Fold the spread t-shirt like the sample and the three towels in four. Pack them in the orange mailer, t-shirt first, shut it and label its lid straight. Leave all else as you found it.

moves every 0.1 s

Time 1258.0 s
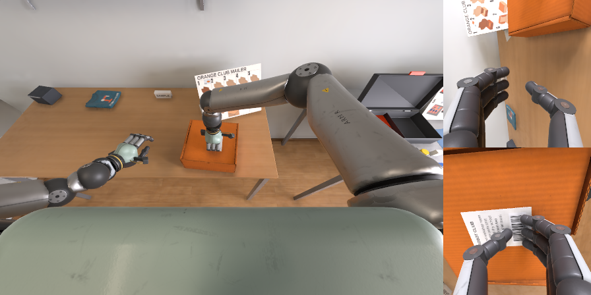C560 R492667351500600506491506401013t500483645i523514646m500514646r477515646e552558324 L419636332521556580486583446026t500523645i523479646m500479647r477479646e355546243 E500560

hold
hold
Ri500502501
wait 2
R502496500t500499500i500504501m500503501r500501501
R502488501t500498500i500505501m500505501r500503501
R501479502t500497500m500504500r500503500
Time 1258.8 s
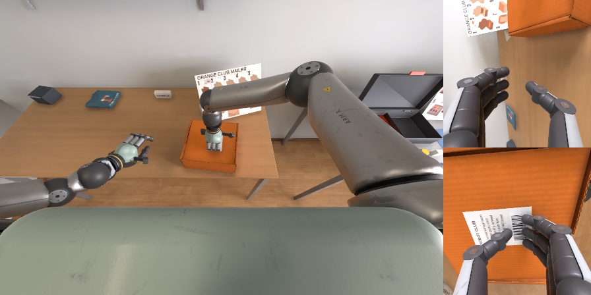C560 R492665351500600506491506401015t500483645i523516647m500516647r477516647e552556324 L419637332521556580486583446026t500523645i523479646m500479647r477479646e355546243 E500560

R501474501t500499500i500501500m500501500r500501500
R503474501500500501500t500496500i500503500m500503500r500504500
R503477501500500503500t500498500i500501500m500501500r500502500e509484502
R506480502500500504500t500495500i500504500m500504500r500505500
R509482501500500505500t500499500i500500499m500501500r500501500
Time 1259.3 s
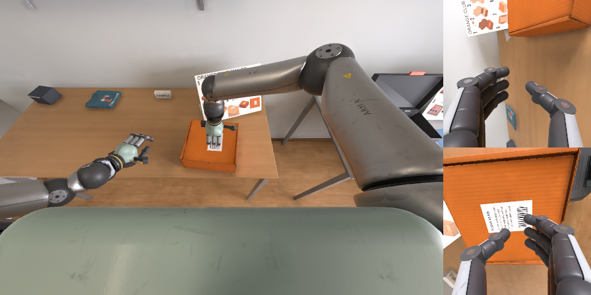C560 R493652352496600507490506401022t500479645i523519647m500519647r477519647e558548325 L420636332521556580486583446026t500523645i523479646m500479647r477479646e355546243 E500560

R512484500499500505500t500496500i500504500m500504500r500504500
R514484501499500505500t500499500i500501500m500501500r500501500
R515486501499500505500t500496500i500505500m500504500r500504500
R516487500500499505500t500499500i500501500m500501500r500501500
R517487500500499505500t500496500i500504500m500504500r500504500
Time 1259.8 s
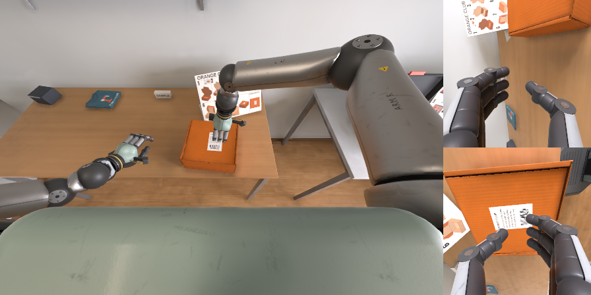C560 R500645353487599506490505401030t500476645i523523647m500523647r477523647e572544324 L419636332521556580486583446026t500523645i523479646m500479647r477479646e355546243 E500560

R518487501499500505500t500499500i500501500m500501500r500501500
R519488501499500506500t500496500i500504500m500504500r500504500
R519488501499500506500t500499500i500501500m500501500r500501500
R519488501499500506500t500496500i500504500m500504500r500504500
R519488501499500506500t500499500i500501500m500501500r500501500 L501499499
